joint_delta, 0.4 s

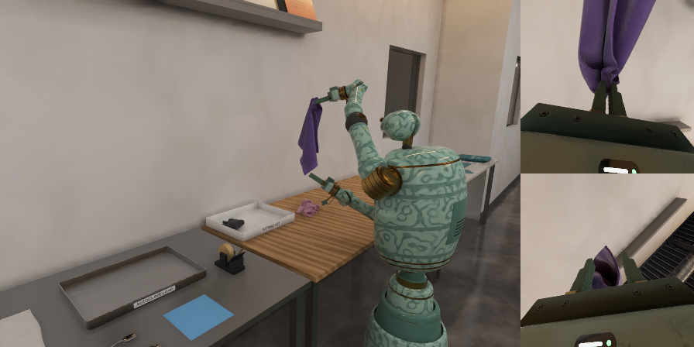R joints 17 -6 -24 106 142 -6 -127, 550 -7 313, 76 39 51, -54 82 18, 48. L joints 143 -24 -81 31 88 -113 98, 568 -68 693, 92 28 -29, -29 96 1, 7. Torso joints 324. Base. Camera -448 1374 706, 69 -69 -22, -71 -71 -1

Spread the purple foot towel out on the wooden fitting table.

R554486496461488523509496 L500499500499500499501498 B500500500
